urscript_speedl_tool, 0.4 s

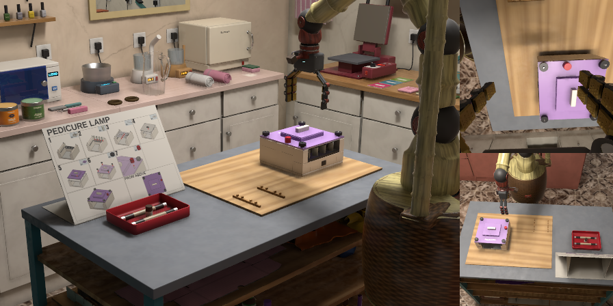R 256 577 2243, -1 100 1, -68 -1 74, 132. Base. Camera 844, 0 31 95, 100 0 0

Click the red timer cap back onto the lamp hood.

halt
